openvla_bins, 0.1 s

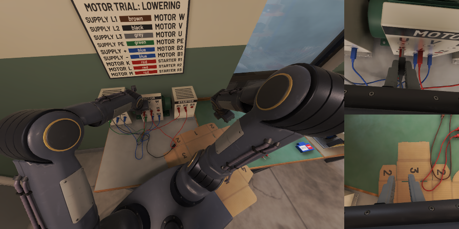R 302 21 671, 42 38 82, 46 69 -56, 24. L -191 -29 724, -6 18 98, 99 -10 8, 11. Base. Head -31 52. Camera 749, 0 -62 -78

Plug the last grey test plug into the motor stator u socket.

128 128 128 128 128 128 56 128 126 130 128 128 128 0 128 128 128 128 128
